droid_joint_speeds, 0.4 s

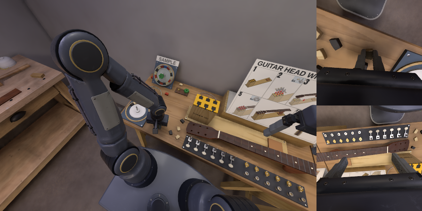R joints -21 -12 -6 98 -21 99 13, 297 -266 323, 0 0 -100, 0 100 0, 110. L joints -13 19 1 137 -38 34 62, 290 160 22, 0 0 -100, -26 97 0, 17. Torso joints 506. Base. Camera 36 31 648, 51 25 -82, 44 -90 0

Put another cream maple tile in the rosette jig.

[0.00, 0.00, 0.00, 0.00, 0.00, 0.00, 0.00, 0.00, 0.24, -0.47, 0.07, -0.13, 0.35, 0.46, -0.73, 1.00, 0.000, 0.000, 0.000, 0.000]
